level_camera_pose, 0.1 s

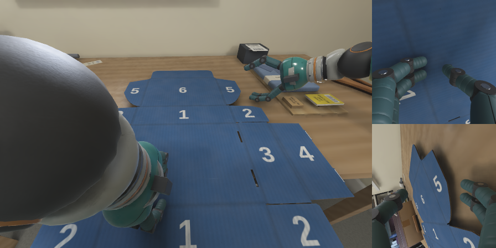R 221 223 458, -67 48 57, 37 88 -31, 80, tips 0 -49 146, 12 48 147, -12 49 147. L -50 266 116, 7 95 30, 22 -31 93, 23, tips 0 21 145, 12 -19 146, -12 -19 146. Base. Head 0 42. Camera 1037, 0 67 74, 100 0 0
R555556365433548557537588469080t500500500i500500500m500500500 L487567279507595530522469593023t500500500i500500500m500500500 B500500500 E500500

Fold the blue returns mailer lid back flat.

R555556365434548557537588469081 L487568279507595530522469592026i500497502m500497501
